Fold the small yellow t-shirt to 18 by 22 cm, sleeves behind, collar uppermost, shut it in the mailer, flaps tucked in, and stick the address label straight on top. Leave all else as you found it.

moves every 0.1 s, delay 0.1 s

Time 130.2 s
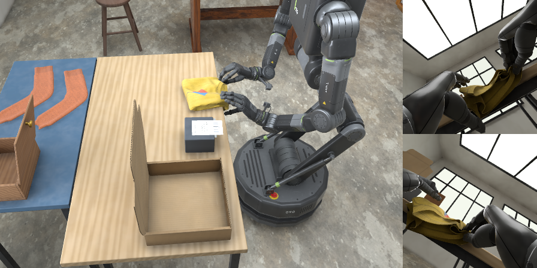C547 R529773586412538472464407488000t514537626i522552626m501551627r488547621l473549609e606739665 L530778553403517518517599497096t515511624i521396625m504396625r487395622l472397603e619745498

L497500501
L495500503
L494500504
L493500505
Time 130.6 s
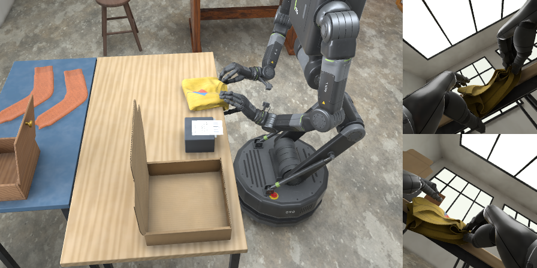C547 R529773586412538472464407488000t514537626i522552626m501551627r488547621l473549609e606739665 L529778553403517518517599497096t515511624i521396625m504396625r487395622l472397603e619745498

L493500506
L492500507
L492500506
L494499504
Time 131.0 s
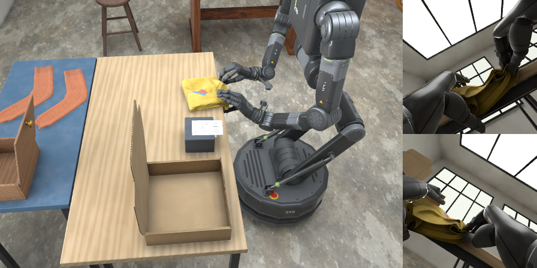C547 R529773586412538472464407488000t514537626i522552626m501551627r488547621l473549609e606739665 L526778556403517518517599497096t515511624i521396625m504396625r487395622l472397603e616746501

hold
hold
hold
L501499499499499499500t500492501i500505501m500505500r500505500l500504502
L503498499499499498500t500487501i500511501m500511500r500510500l500509504
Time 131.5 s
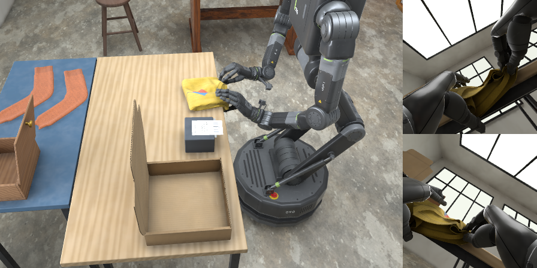C547 R529773586412538472464407488000t514537626i522552626m501551627r488547621l473549609e606739665 L526777557403518517517598497096t515509624i521398625m504397625r487397622l472398604e616746501

L503497500t500487500i500512500m500512500r500511500l500510505
L503497500500500499500t500490500i500509500m500512500r500511500l500511503
L503497500500500498500t500489500i500510500m500512500r500511500l500512501
L504498499t500486500i500511500m500512500r500511500l500513500
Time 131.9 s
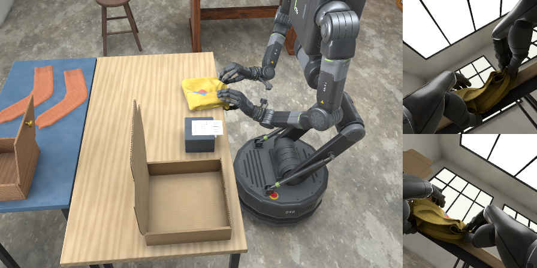C547 R529773586412538472464407488000t514537626i522552626m501551627r488547621l473549609e606739665 L527776557404520517520598496065t515493625i521412626m504413625r488412622l472415609e618746500

L504498499500500499500t500488500i500509500m500512500r500511500l500511500
L504498500499500499500t500490500i500510500m500512500r500512500l500510500
L505498500499500498500t500491500i500512500m500512500r500512500l500505500
L505499499t500492500i500508500m500506500r500506500l500504500
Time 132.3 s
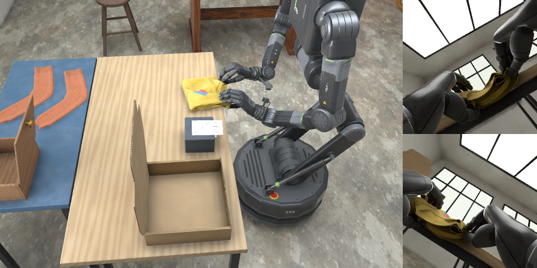C547 R529773586412538472464407488000t514537626i522552626m501551627r488547621l473549609e606739665 L529776557404522517522597495037t515479625i521426626m504428626r488426622l472428609e621745498

L505499499500500499500t500497500i500507500m500505500r500506500
L504499499500500499500t500495499i500505499m500503499r500506500l500504500
L504498499500500498500t501482495i500512497m500507498r500509499l500507500
L504497499500500498500t502476492i500514496m500509497r500508499
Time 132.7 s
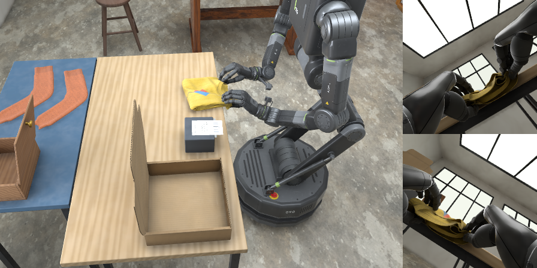C547 R529773586412538472464407488000t514537626i522552626m501551627r488547621l473549609e606739665 L531776556404524517523597495026t515473624i521434625m504432625r488433622l472432609e622745497

L504497500500500498500t501486496i500508498m500506499l500505500
L504498500t500498500i500502500r500504500l500503500
L504498499500500499500t499502501i500501500r500503500l500503500
L503497499500500498500t499503501r500504500l501503500
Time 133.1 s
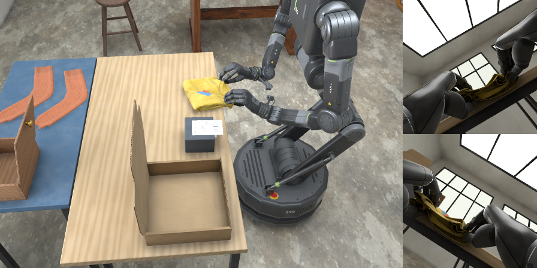C547 R529773586412538472464407488000t514537626i522552626m501551627r488547621l473549609e606739665 L533774556405526517526597495010t516463622i521440624m504437625r487439622l472438609e625744495

L502497499t499503501i500501500m500502500
L502498499500500498500t499503501i500500501
L501497499t500503501i500499501
L501497499499500499500r500502500l500501500
